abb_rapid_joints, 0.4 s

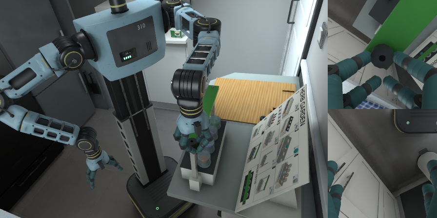R joints -10 83 -50 128 -142 52 149, 212 -320 -6, 0 0 -100, 0 100 0, 112, tips 19 -66 131, 19 66 131, -19 66 131, -19 -66 131. L joints 88 -9 -87 48 -93 91 127, 524 -79 251, 0 0 -100, 36 93 0, 24, tips 19 20 131, 19 -20 131, -19 -9 128, -19 9 128. Torso joints 907. Base. Camera 874 -361 761, -68 39 -62, 58 80 -14
T_ROB_R: MoveAbsJ [-10.1,83.1,-50.2,127.8,-141.7,52.5,149.2], vmax, fine, tool0;
T_ROB_R: g_MoveTo 111.7;
T_ROB_R: Set_thumb [18.6,-65.9,131.2];
T_ROB_R: Set_index [18.6,65.7,131.2];
T_ROB_R: Set_middle [-18.6,65.7,131.2];
T_ROB_R: Set_ring [-18.6,-65.7,131.2];
T_ROB_L: MoveAbsJ [88.2,-9.5,-87.2,48.1,-93.5,91.3,126.6], vmax, fine, tool0;
T_ROB_L: g_MoveTo 23.6;
T_ROB_L: Set_thumb [18.9,19.6,130.6];
T_ROB_L: Set_index [18.6,-20.2,130.9];
T_ROB_L: Set_middle [-18.6,-8.7,128.4];
T_ROB_L: Set_ring [-18.6,8.8,128.4];
Set_torso [906.9];
Set_base [0.0,0.0,0.0];

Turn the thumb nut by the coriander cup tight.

T_ROB_R: MoveAbsJ [-10.2,83.1,-50.2,127.9,-141.8,52.4,149.3], vmax, fine, tool0;
T_ROB_L: MoveAbsJ [88.5,-10.1,-87.9,50.1,-92.8,91.1,79.3], vmax, fine, tool0;
T_ROB_L: g_MoveTo 6.6;
T_ROB_L: Set_thumb [18.9,-15.3,109.1];
T_ROB_L: Set_index [18.6,29.1,92.8];
T_ROB_L: Set_middle [-18.6,27.6,97.7];
T_ROB_L: Set_ring [-18.6,-27.5,97.7];
